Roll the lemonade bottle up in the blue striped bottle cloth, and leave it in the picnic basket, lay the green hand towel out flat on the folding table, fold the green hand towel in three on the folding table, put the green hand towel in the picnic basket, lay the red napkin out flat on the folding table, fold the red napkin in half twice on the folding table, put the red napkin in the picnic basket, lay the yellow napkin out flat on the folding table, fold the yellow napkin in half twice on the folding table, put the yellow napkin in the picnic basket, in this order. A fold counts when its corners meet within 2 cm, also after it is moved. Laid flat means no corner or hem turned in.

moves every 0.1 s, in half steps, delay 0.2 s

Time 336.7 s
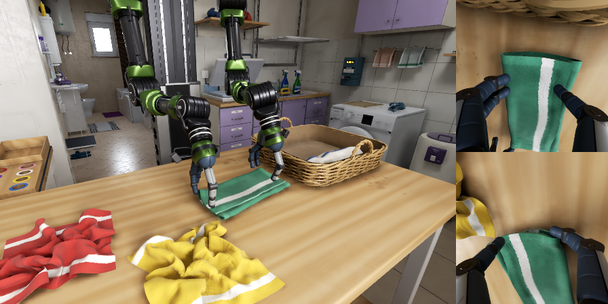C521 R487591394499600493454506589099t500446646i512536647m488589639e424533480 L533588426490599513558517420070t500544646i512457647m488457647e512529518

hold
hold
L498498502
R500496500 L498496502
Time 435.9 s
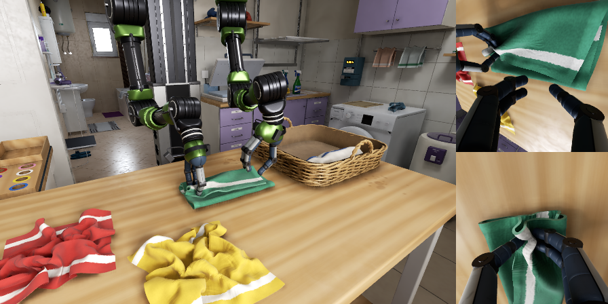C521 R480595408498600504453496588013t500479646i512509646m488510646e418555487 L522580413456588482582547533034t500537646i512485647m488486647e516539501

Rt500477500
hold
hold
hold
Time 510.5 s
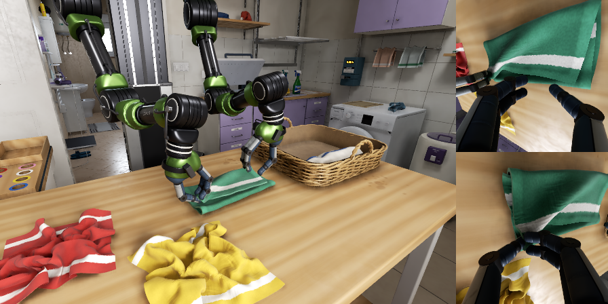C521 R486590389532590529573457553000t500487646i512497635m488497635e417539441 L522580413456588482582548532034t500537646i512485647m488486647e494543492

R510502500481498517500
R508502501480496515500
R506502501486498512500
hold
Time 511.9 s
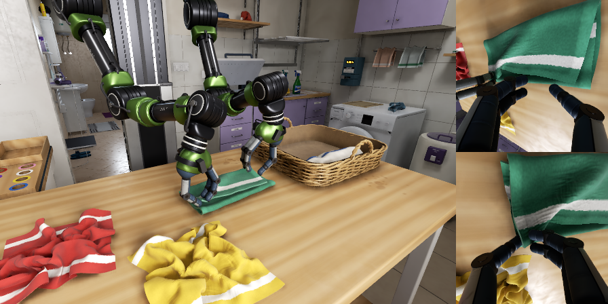C521 R488591388519597515577476560014t500475646i512506641m488506641e422537444 L522580413456588482582548532034t500537646i512485646m488486647e494543492

hold
hold
hold
hold
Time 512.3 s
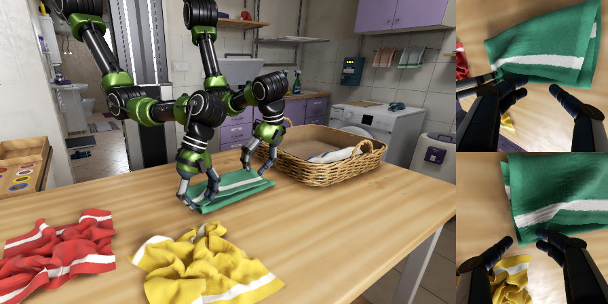C521 R488591388519597515577476560038t500459646i512514646m488514646e422537444 L522580413456588482582548532034t500537646i512485647m488486647e494543492

R498492500
R496488501
R496482499
R494482499
R492480499502500498500
R490478502
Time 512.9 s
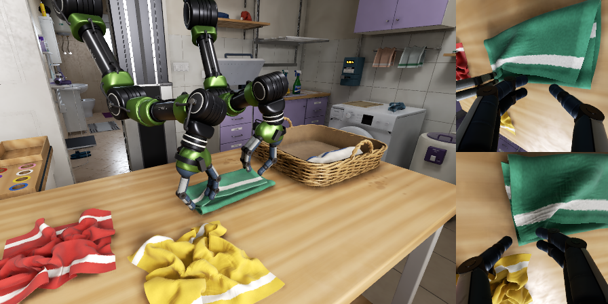C521 R488590388519597515577476560038t500459646i512514647m488514647e422537443 L522580413456588482582548532034t500537646i512485646m488486647e494543492

R487476504503500495500
R481476509505500493500
R474474514507502491500
R469474519507502491500
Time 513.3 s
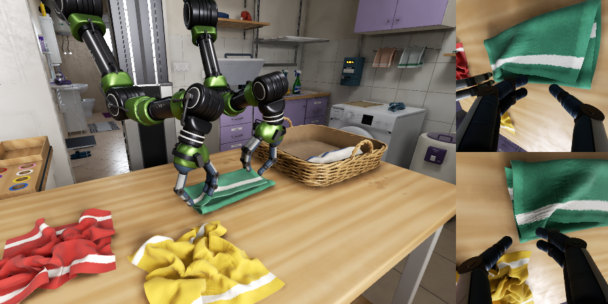C521 R487587388520597516576475559038t500459646i512514647m488514647e421538443 L522580413456588482582548532034t500537646i512485647m488486647e494543492

R462474525507502491500
R460474525507502493500
R469480519
R482486511
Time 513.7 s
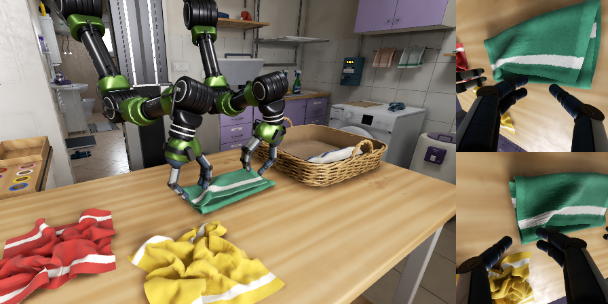C521 R483583390525595518576469558038t500459646i512514647m488514647e417541445 L522580413456588482582548532034t500537646i512485647m488486647e494543492

R493494505502500498500
hold
R498498502
hold
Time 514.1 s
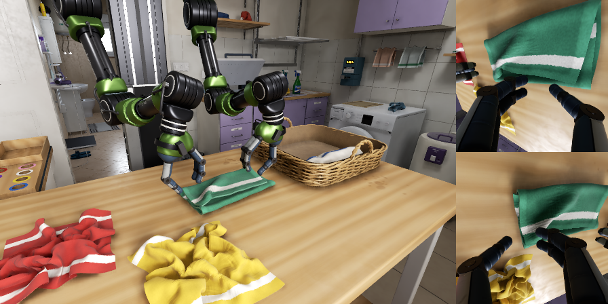C521 R479580393527594520575466557038t500459646i512514647m488514647e414543447 L521580413456588482582548532034t500537646i512485647m488486647e494543492

hold
Rt500511500i500497500m500497500
Rt500519501
Rt500519501
Rt500519499
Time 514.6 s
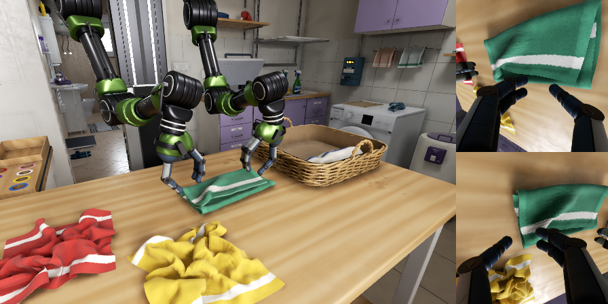C521 R479580393528594521575466557036t500460646i512514647m488514647e413543447 L521580413456588482582548532034t500537646i512485646m488486647e494543492

Rt500514499
hold
hold
hold
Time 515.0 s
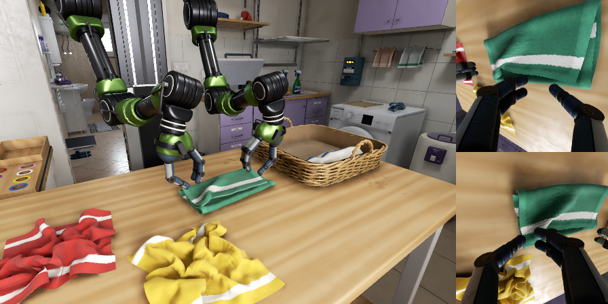C521 R479580393528594521575466557011t500483646i512511647m488511646e413543447 L522580413456588482582548532034t500537646i512485646m488486647e494543492

hold
Li500487500m500487500
Li500486501
Li500485501m500486501
Li500485500m500485500
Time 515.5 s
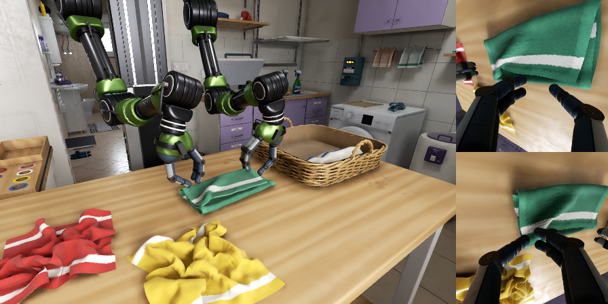C521 R479580393528594521575466557006t500488646i512511647m488511646e413543447 L521580413456588482582548532039t500537646i512480647m488480647e494543492

Li500486499m500485499
Lm500489499
hold
Li500498500
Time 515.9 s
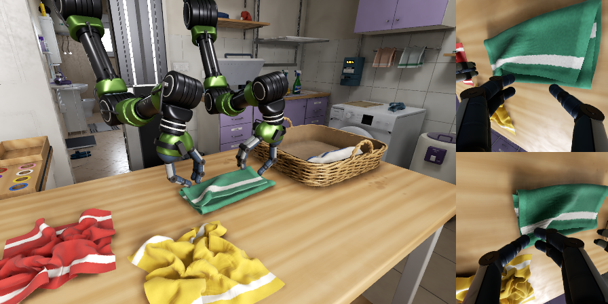C521 R479580393528594521575466557006t500488646i512511647m488511646e413543447 L521580413456588482582548532057t500537646i512463647m488463647e494543492

hold
Lm500499500
hold
hold
hold
hold
L496498501
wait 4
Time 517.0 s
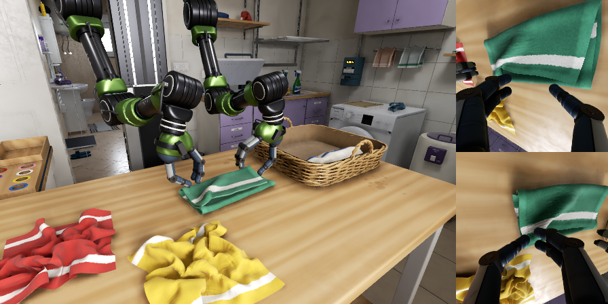C521 R479580393528594521575466557006t500488646i512511647m488511646e413543447 L521580413456588482582548532060t500537646i512459647m488459646e494543492

R519500505504498497500 L517502505503498493500
R540500510509498494500 L534506511506496487500
R557500515513498492500 L545508515509496480500
R561500516515498491500 L547510516509496478500
R561498516515498491500 L545510517510496476500
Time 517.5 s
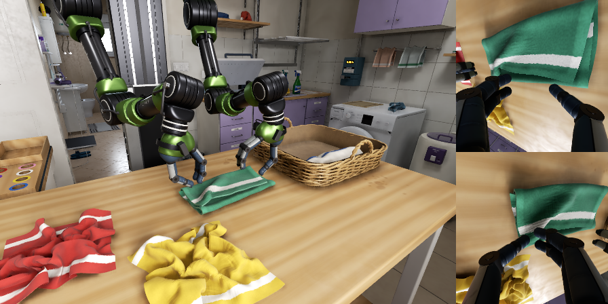C521 R481580393528593522574464556006t500488646i512511647m488511646e415542446 L523580413458589483583545534060t500537646i512459647m488459646e494543492

R559498516514498489500 L541510515510494476500
R558498517514498489500 L535512516510494476500
R556500517514498489500 L531512513511494478500
R554498517514498489500 L526514512509496478500
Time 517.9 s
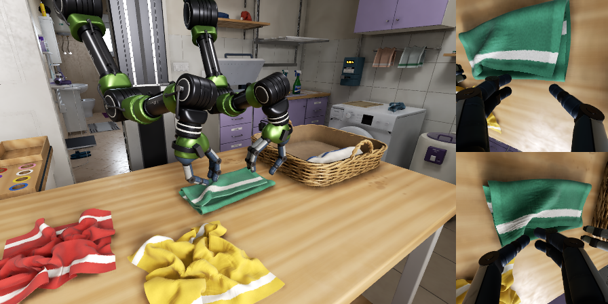C521 R491580396532590530572456554006t500488646i512511647m488511646e420538443 L531583416470594487586533538060t500537646i512459647m488459646e494543492

R552500518514498489500 L522514511509494478500
R549502516516498489500 L516516510506494477500
R547506516516498489500 L510516511502492475500
R545518517516498489500 L504516512496492474500
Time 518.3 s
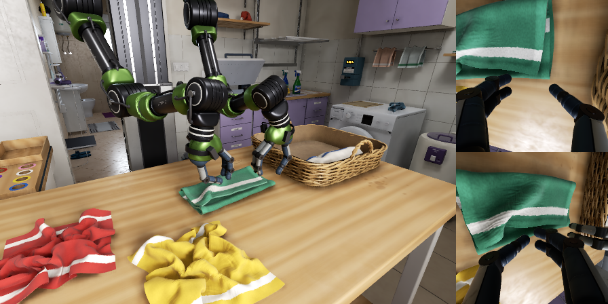C521 R500581398537585538569448551006t500488646i512511647m488511646e425534440 L536585418481598491588521542060t500537646i512459647m488459646e494543492

R543528517516498489500 L502516512493490473500
R541540517516498489500 L500518512491490473500
R539544516516498487500 L498518511490490473500
R526536512 L495514507493492481500
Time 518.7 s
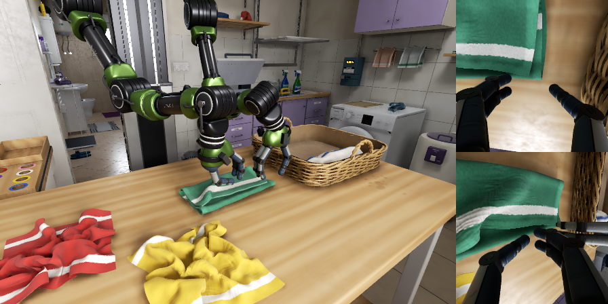C521 R508583401540579546565440547006t500488646i512511647m488511646e429530438 L538588419495599491588509546060t500537646i512459647m488459646e491545495

R513520508
R505506503502500498500 L496502503
hold
hold
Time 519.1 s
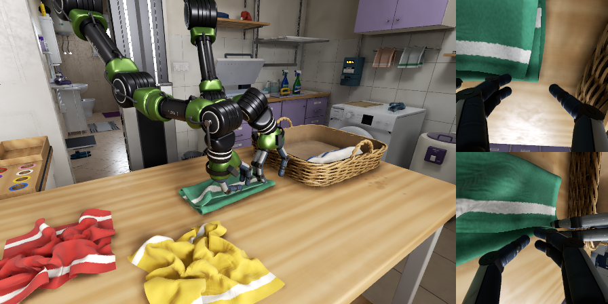C521 R514589403544574552561433543006t500488646i512511647m488511646e432526435 L538590420507599487587500550060t500537646i512459647m488459646e487548499

hold
R496502503 L498502502
R496506503 L498504502
R496510503 L498508500
R498510500 L498508500
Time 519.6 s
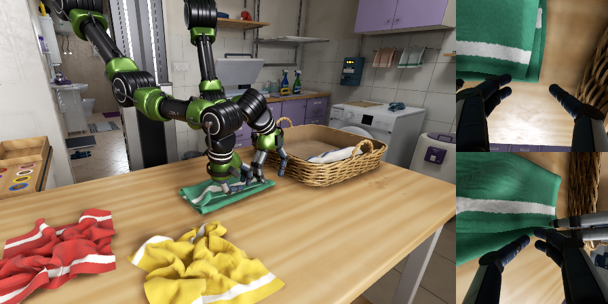C521 R514589403544573552561433543006t500488646i512511647m488511646e432525435 L538591420508599487587500550060t500537646i512459647m488459646e487548499

R498510500 L498508500
R498510500 L498508500
R496510503 L498508502
R498510502 L498508502
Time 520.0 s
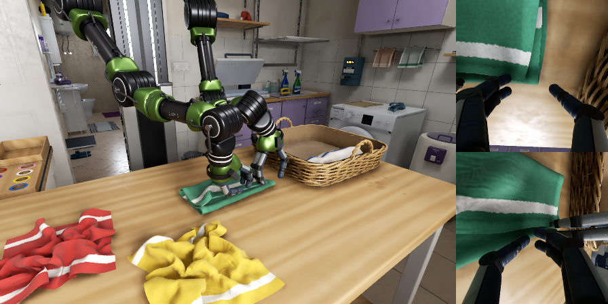C521 R514591403544573552561433543006t500488646i512511647m488511646e433525435 L538592420508599487587500550060t500537646i512459647m488459646e487548499

R498510502 L498508502
R498510502 L498508502
R496510503 L498510500
R498510500 L498508500
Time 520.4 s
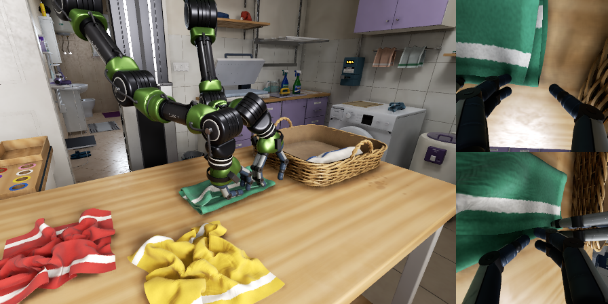C521 R514593403544573552561433543006t500488646i512511647m488511646e433525435 L538594420508599487587500550060t500537646i512459647m488459646e487548499

R498506500 L498506500
Rt500499500
hold
hold
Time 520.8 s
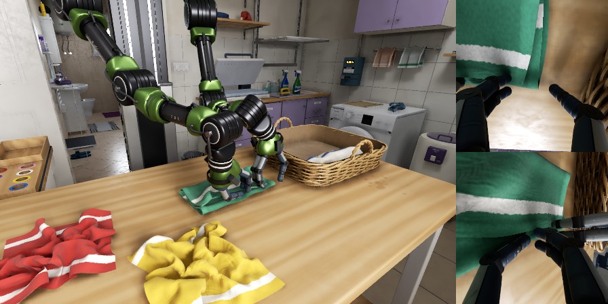C521 R514595403544573552561433543005t500489645i512511647m488511646e433524434 L538595420508599487587500550060t500537646i512459646m488459646e487548499

R498504502
R496506503 L498500502
R497506505
hold
R498504502
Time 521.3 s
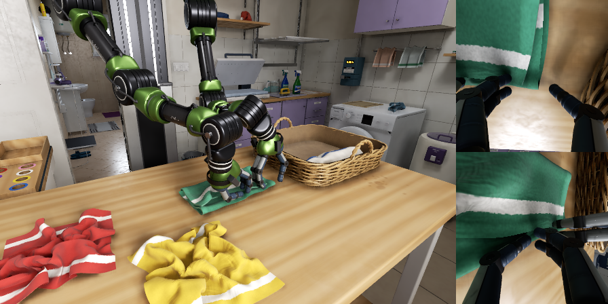C521 R514595403544573552561433543004t500490645i512511647m488511646e433524434 L538595420507599486587500550060t500537646i512459646m488459646e487548499

hold
hold
hold
Li500509500
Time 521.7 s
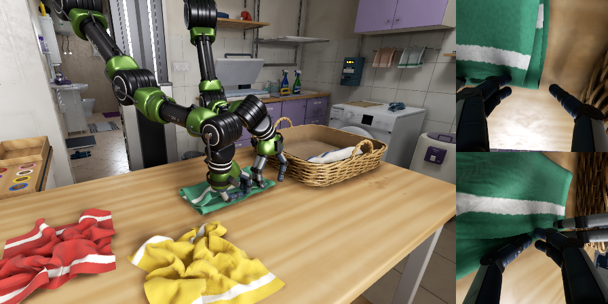C521 R514596403544573552561433543002t500492644i512511647m488511646e433524434 L538595420508599486586500550060t500537646i512459646m488459646e487548499

Li500513501
Li500513501
R499502504 Li500514501
Li500515500
Li500516499
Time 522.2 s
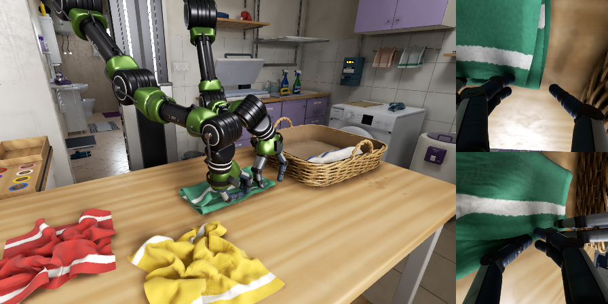C521 R514596403544573552561433543002t500492644i512511647m488511646e433524434 L538595420507599486587500550057t500537646i512465648m488459646e487548499

Li500517498
Li500516498
L503502504
hold
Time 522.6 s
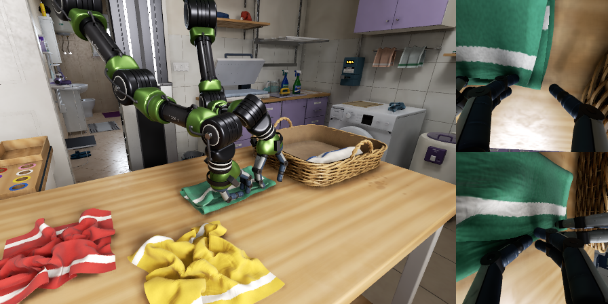C521 R514596403544573552561433543002t500492644i512511647m488511646e433524434 L538595420507599486587501550054t500537646i512472649m488459646e487548499

hold
hold
Ri500511500m500510500
Ri500512500m500512500
Ri500512500m500512500
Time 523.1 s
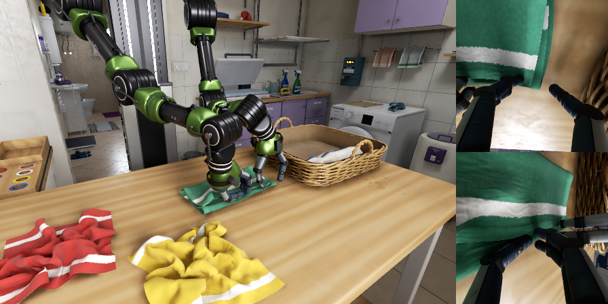C521 R514596403544573552561433543002t500492644i512512647m488511646e433524434 L538595420507599486587501550051t500537646i512479648m488459646e487548499

hold
Ri500503500
hold
hold
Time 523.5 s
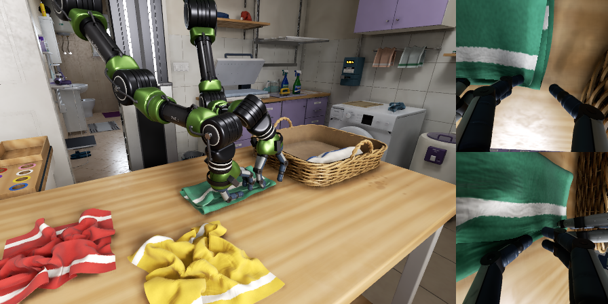C521 R514596403544573552561433543015t500492644i512524647m488524647e433524434 L538595420507599486587501550051t500537646i512479648m488459646e487548499

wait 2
L503500504
L505498505
L507498505
L507500507
L507500505
L507500505
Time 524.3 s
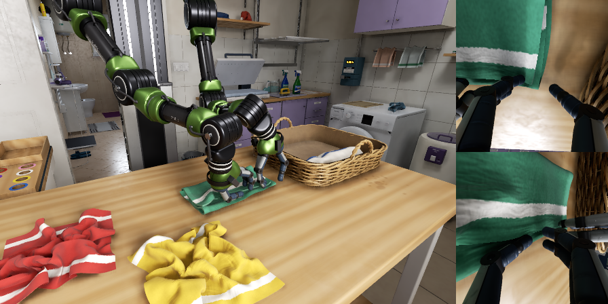C521 R514596403544573552561433543015t500492644i512524647m488524647e433524434 L539595420507599486586500550050t500537646i512480648m488459646e487548499

L507500505
L509500507
L509500507
L509500507
